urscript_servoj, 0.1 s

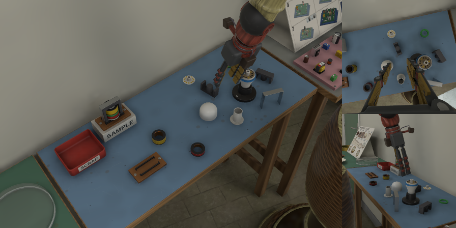R joints -18 18 17 127 -69 8 -80, 494 113 126, 29 -5 -96, -24 -97 -2, 49. Torso joints 269. Camera 2 758 927, 49 -41 -77, -68 -74 -3
servoj([-0.3173, 0.3177, 0.2881, 2.2170, -1.2079, 0.1476, -1.3935])
rq_move(161)
set_torso([0.269])

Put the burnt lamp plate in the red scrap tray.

servoj([-0.2572, 0.4917, -0.0623, 2.3902, -0.7762, 0.1490, -1.8494])
rq_move(196)
